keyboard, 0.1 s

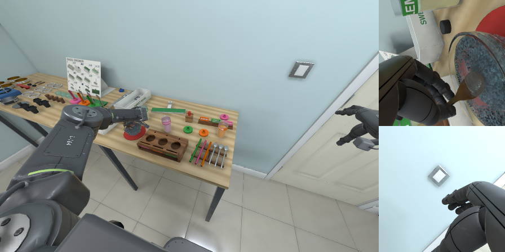R 463 267 279, 17 85 50, 28 -53 80, 81, tips 13 -10 103, 18 89 104, 3 90 105, -11 90 102, -24 88 86. L -400 529 585, -77 62 -17, 19 -4 -98, 3, tips 13 -29 105, 21 -45 105, 6 -44 105, -8 -36 47, -18 -35 43. Base. Head 19 43. Camera 601, 0 68 73, 100 0 0

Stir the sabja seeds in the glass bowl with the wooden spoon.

L> d5 s6 x3
